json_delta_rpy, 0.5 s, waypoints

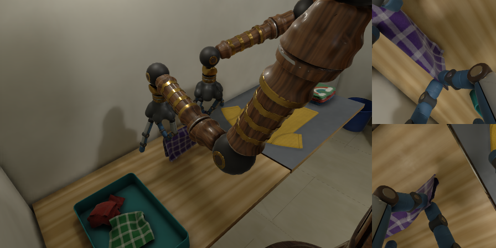R 670 -23 162, 7 0 -100, -98 -19 -7, 0, tips 0 -26 176, 116 0 177, 0 -7 175, -116 0 177. L 685 214 162, 7 -1 -100, -99 -10 -7, 0, tips 0 23 176, 116 0 177, 0 6 174, -121 0 176. Base. Camera -43 625 778, 67 -48 -57, -63 -78 -8

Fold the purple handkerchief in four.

{"right": {"position": {"x": -12.8, "y": 0.1, "z": -16.0}, "rotation": {"roll": -0.1, "pitch": 0.5, "yaw": 0.1}, "thumb": {"thumb_x": 0.0, "thumb_y": 24.7, "thumb_z": -15.5}, "index": {"index_x": -0.1, "index_y": 0.0, "index_z": 0.1}, "middle": {"middle_x": 0.0, "middle_y": -34.5, "middle_z": -31.2}, "ring": {"ring_x": 0.1, "ring_y": 0.0, "ring_z": 0.1}}, "left": {"position": {"x": -12.8, "y": 0.1, "z": -16.0}, "thumb": {"thumb_x": 0.0, "thumb_y": -24.7, "thumb_z": -16.2}, "index": {"index_x": 0.7, "index_y": 0.0, "index_z": -0.1}, "middle": {"middle_x": 0.2, "middle_y": 32.9, "middle_z": -30.3}, "ring": {"ring_x": 0.2, "ring_y": 0.0, "ring_z": 0.1}}, "base": {"forward": 0.1, "left": -0.2, "turn_left": 0.0}}
